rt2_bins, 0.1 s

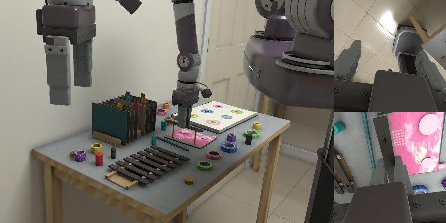R 296 -319 72, 0 0 -100, -49 -87 0, 17. L 466 339 361, 0 0 -100, 0 -100 0, 94. Base. Camera 284 873 515, 6 -95 -32, -99 -8 6

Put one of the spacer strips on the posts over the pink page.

0 128 128 127 128 128 128 255 128 128 128 128 128 128 0 128 128 128
